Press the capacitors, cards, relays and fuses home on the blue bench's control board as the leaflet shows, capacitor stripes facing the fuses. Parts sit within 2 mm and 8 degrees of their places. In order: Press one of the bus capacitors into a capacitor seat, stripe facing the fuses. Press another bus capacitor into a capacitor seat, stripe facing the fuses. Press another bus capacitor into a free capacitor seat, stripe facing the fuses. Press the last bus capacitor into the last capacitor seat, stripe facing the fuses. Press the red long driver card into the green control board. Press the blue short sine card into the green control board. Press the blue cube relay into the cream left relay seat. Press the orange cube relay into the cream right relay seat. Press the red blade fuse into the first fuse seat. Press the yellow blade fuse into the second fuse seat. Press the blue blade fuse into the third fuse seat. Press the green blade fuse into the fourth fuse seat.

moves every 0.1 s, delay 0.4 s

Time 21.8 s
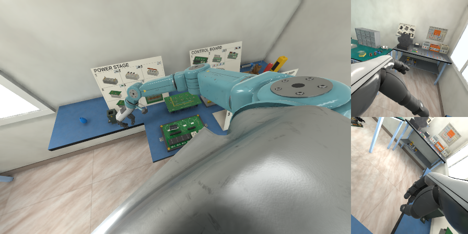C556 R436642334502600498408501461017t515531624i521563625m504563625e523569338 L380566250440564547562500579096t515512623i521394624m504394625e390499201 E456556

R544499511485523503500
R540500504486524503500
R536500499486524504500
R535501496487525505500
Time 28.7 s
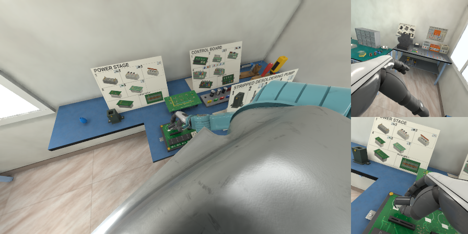C556 R498645333458590494477496597022t515529624i521566625m504566625e595581306 L381565250440564547562500579096t515512623i521394624m504394625e390499201 E456556

R492502503505500482500t501517495i500490497m501493498
R491503503505500482500t501517495m501494498
R491503503505501482500t501518495i500489497m501493498
R490503503505501482500t502519494e463514503
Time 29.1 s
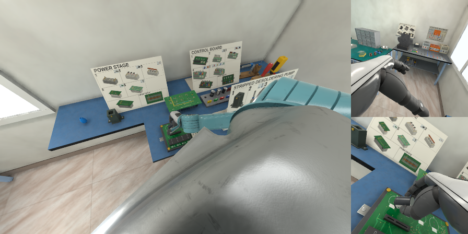C556 R496646334483599501475494597022t515528624i521566625m504566625e585588309 L380565250440564547562500579096t515512623i521394624m504394625e390499201 E456556

R490503502504500482500i499488496
R489503502504500482500t502520494m500492497
R489503501504500482500
R489503502504500484500t502522493i499487496
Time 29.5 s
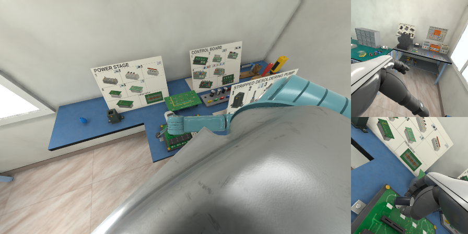C556 R493647335510599509474494596023t515528624i522566625m504566625e571597309 L381565250440564547562500579096t515512623i521394624m504394625e390499201 E456556

R491503501503500487500t502521493i499488496
R493502500502500490500
hold
R499500501500500498500
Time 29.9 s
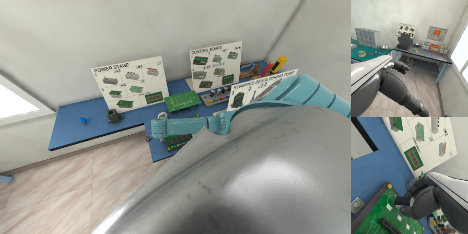C556 R490649336536592515472496596022t515528624i521565625m504566625e555601310 L380566250440564547562500579096t515512623i521394624m504394625e390499201 E456556

hold
R500500500
hold
R500503499500499501500
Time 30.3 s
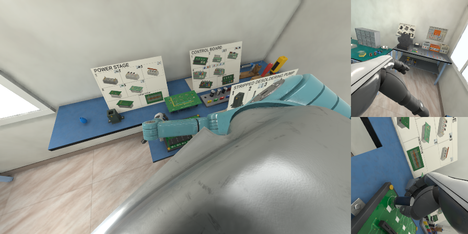C556 R488649337547587517472497596022t515528624i521566625m504566625e546602309 L380566250440564547562500579096t515512623i521394624m504394625e390499201 E456556

R501506498
R501507499
R500506500
hold
R500503499t503524492i499485496m501491497
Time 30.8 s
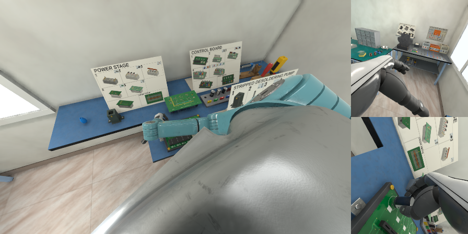C556 R488650337546587517471497596022t515528624i521566625m504566625e545602309 L380566250440564547562500579096t515512623i521394624m504394625e390499201 E456556

Rt503527489i499483494m501490496
Rt504530488i499481494m501489496
hold
R501504500t503529489
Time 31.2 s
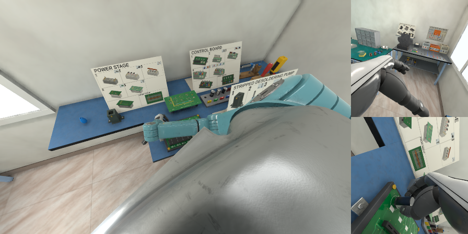C556 R488652337547587517471497596022t515528624i521566625m504566625e546603309 L380566250440564547562500579096t515512623i521394624m504394625e390499201 E456556

R501506500t503528490i500482494
R502508500t503526490i500483494m500490496
R503510500t503525491i499484494
R503512500t504524492i499485495
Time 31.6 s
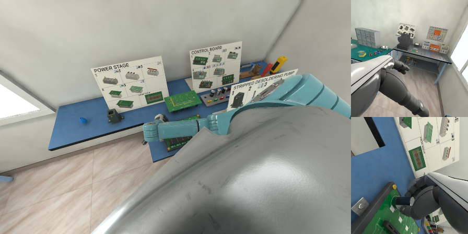C556 R488652337546587517471496596022t515529624i521566625m504566625e546603309 L380566250440564547562500579096t515512623i521394624m504394625e390499201 E456556

R504513500t504524492m501491497
R503509501t503526491
hold
hold
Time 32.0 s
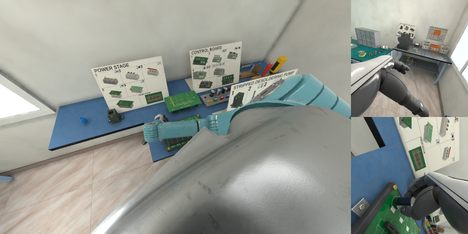C556 R488653337546587517471496596022t514529624i520565625m504566625e545603309 L380566250440564548562500579096t515512623i521394624m504394625e390499201 E456556

hold
R502500500
R501496500
R500491500t502524492i499487496m500489496
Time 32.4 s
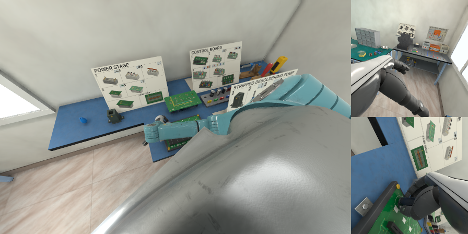C556 R488655337546587517471496596021t514529624i521564624m504567626e546603308 L380566250440564548562500579096t515512623i521394624m504394625e390499201 E456556

R499486500t501521493i499489497m500490496
R500484500t500515496i500493498m500492497
R500485500m501492497e500496507
R500491500t500515496
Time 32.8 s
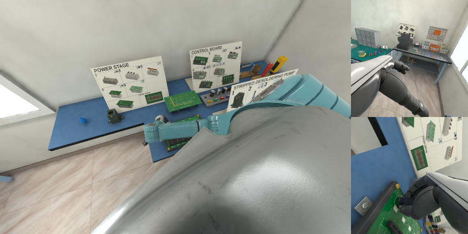C556 R488654336546587517471497596021t515529624i521564624m504567626e546603308 L380566250440564547562500579096t515512623i521394624m504394625e390499201 E456556

hold
hold
hold
R510496504500501502500
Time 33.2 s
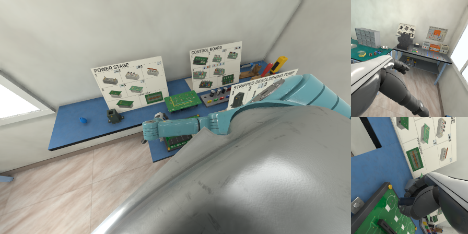C556 R488648336546587517471497596022t515529624i522564625m504567626e546602310 L380566250440564547562500579096t515512623i521394624m504394625e390499201 E456556

R522493509500502505500
R534490514501502508500
R540487518501502509500
R543485522501502509500t500517495
R543484526500503507500t500519493i499491497m501491496e550469513
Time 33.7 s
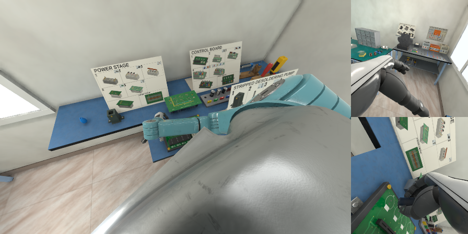C556 R490647337545587517471496596022t515528624i522564625m504567626e548602311 L380566250440564547562500579096t515512623i521394624m504394625e390499201 E456556

R540482530499504504500t501522493i499489497m501490496e540466516
R535481534499505501500t501523491i499488496m500489495e529467516
R530481539499507497500t501525490i499487495m500488495
R526481542498508494500t501525491
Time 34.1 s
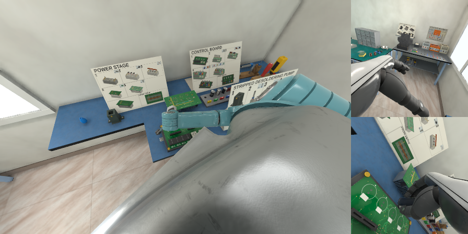C556 R505642345534592517475492597022t515529624i522564625m504567626e568595314 L380566250440564548562500579096t515512623i521394624m504394625e390499201 E456556

R524483544498508492500
R524486545498508491500t502526490i499487496
R526491544498508492500
R529496543499507494500
